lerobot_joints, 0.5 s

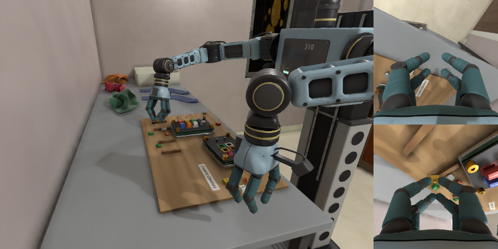R joints 79 51 -87 83 -88 64 68, 584 -234 64, 22 28 -93, -79 62 0, 11, tips 19 -15 131, 19 12 131, -19 7 131, -19 -6 131. L joints 112 64 -122 102 -82 77 58, 471 328 92, 0 -1 -100, 91 41 0, 21, tips 18 19 131, 19 -19 131, -19 -19 131, -19 19 131. Torso joints 651. Base. Camera 693 629 403, -25 -89 -39, -96 27 0
{"right_j1.pos": 79.2, "right_j2.pos": 51.2, "right_j3.pos": -86.7, "right_j4.pos": 82.8, "right_j5.pos": -88.1, "right_j6.pos": 64.2, "right_j7.pos": 67.7, "right_grip.pos": 10, "right_thumb_x.pos": 18.6, "right_thumb_y.pos": -15.4, "right_thumb_z.pos": 130.5, "right_index_x.pos": 18.6, "right_index_y.pos": 12.3, "right_index_z.pos": 131.0, "right_middle_x.pos": -18.6, "right_middle_y.pos": 6.6, "right_middle_z.pos": 130.6, "right_ring_x.pos": -18.6, "right_ring_y.pos": -6.5, "right_ring_z.pos": 130.6, "left_j1.pos": 112.2, "left_j2.pos": 64.0, "left_j3.pos": -121.8, "left_j4.pos": 101.6, "left_j5.pos": -82.5, "left_j6.pos": 76.6, "left_j7.pos": 58.3, "left_grip.pos": 19, "left_thumb_x.pos": 18.2, "left_thumb_y.pos": 18.9, "left_thumb_z.pos": 130.9, "left_index_x.pos": 18.6, "left_index_y.pos": -18.6, "left_index_z.pos": 130.6, "left_middle_x.pos": -18.6, "left_middle_y.pos": -18.8, "left_middle_z.pos": 131.2, "left_ring_x.pos": -18.6, "left_ring_y.pos": 18.9, "left_ring_z.pos": 130.7, "t1.pos": 651.4, "forward.pos": 0.0, "left.pos": 0.0, "turn_left.pos": 0.0}

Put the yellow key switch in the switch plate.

{"right_j1.pos": 81.1, "right_j2.pos": 45.7, "right_j3.pos": -86.6, "right_j4.pos": 102.0, "right_j5.pos": -90.9, "right_j6.pos": 68.1, "right_j7.pos": 74.1, "right_grip.pos": 0, "right_thumb_x.pos": 18.7, "right_thumb_y.pos": -13.6, "right_thumb_z.pos": 130.1, "right_index_x.pos": 18.6, "right_index_y.pos": 7.6, "right_index_z.pos": 129.5, "right_middle_x.pos": -18.6, "right_middle_y.pos": 3.2, "right_middle_z.pos": 129.1, "right_ring_x.pos": -18.6, "right_ring_y.pos": -3.1, "right_ring_z.pos": 129.1, "left_j1.pos": 112.2, "left_j2.pos": 64.0, "left_j3.pos": -121.8, "left_j4.pos": 101.5, "left_j5.pos": -82.5, "left_j6.pos": 76.6, "left_j7.pos": 58.3, "left_grip.pos": 19, "left_thumb_x.pos": 18.2, "left_thumb_y.pos": 18.9, "left_thumb_z.pos": 130.9, "left_index_x.pos": 18.6, "left_index_y.pos": -18.8, "left_index_z.pos": 130.6, "left_middle_x.pos": -18.6, "left_middle_y.pos": -18.9, "left_middle_z.pos": 131.1, "left_ring_x.pos": -18.6, "left_ring_y.pos": 19.0, "left_ring_z.pos": 130.6, "t1.pos": 651.4, "forward.pos": 0.0, "left.pos": -0.1, "turn_left.pos": 0.0}
